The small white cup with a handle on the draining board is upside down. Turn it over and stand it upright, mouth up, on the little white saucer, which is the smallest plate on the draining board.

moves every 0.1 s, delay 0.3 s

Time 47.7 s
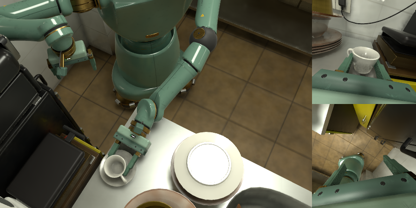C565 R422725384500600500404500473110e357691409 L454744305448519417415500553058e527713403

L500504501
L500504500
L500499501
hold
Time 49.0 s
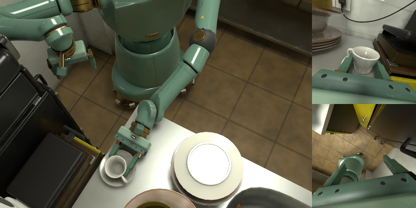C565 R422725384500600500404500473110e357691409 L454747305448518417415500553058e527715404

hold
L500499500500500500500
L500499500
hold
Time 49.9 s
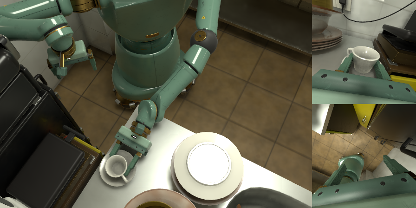C565 R422725384500600500404500473110e357691409 L454747305448518417415500553058e528716404

hold
L503497506
L508494513500500499500
L514486522
L518477529
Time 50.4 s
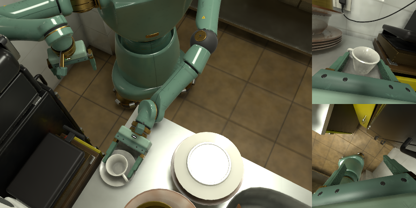C565 R422725384500600500404500473110e357691409 L454747306448518417415499553084e528716404

L520470532
L519467532
L516471527
L512478520
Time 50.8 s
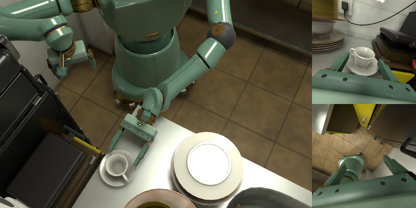C565 R422725384500600500404500473110e357691409 L461739317448518417415500553084e545703402

L506488511
L502495505
hold
hold
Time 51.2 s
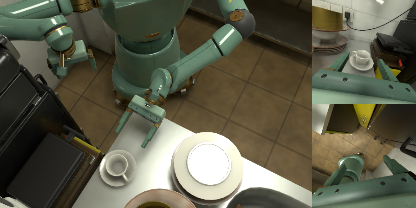C565 R422725384500600500404500473110e357691409 L467730326448518417415500553084e555694404

L500498500
hold
hold
hold
hold
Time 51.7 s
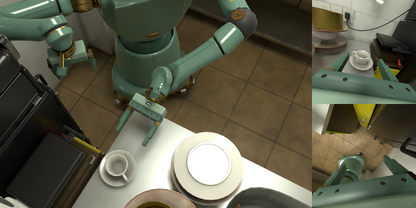C565 R422725384500600500404500473110e357691409 L467729326448518417415500553084e555694404

hold
hold
hold
hold
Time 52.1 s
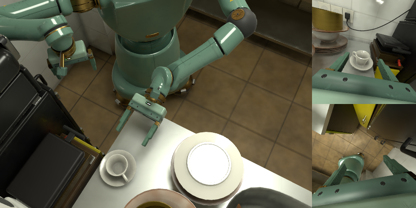C565 R422725384500600500404500473110e357691409 L467729326448518417415500553084e555694404

hold
hold
hold
hold
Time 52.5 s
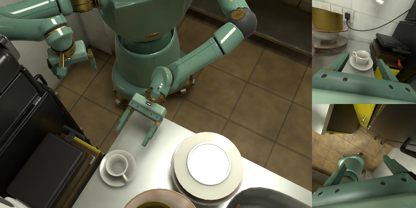C565 R422725384500600500404500473110e357691409 L467729326448518417415500553084e555694404

done
